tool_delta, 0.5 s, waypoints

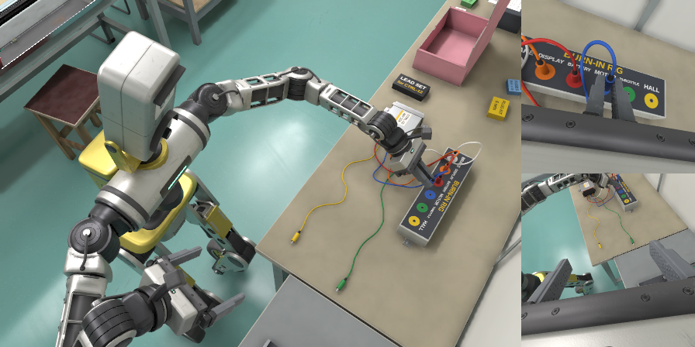R -133 750 267, 61 57 55, 68 -1 -74, 110. L 388 1060 632, 63 61 -47, -55 -7 -83, 11. Base. Camera 1163, -6 84 54, 100 7 0

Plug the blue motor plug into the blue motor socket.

R500500500 L503501513497508513489 B500500500
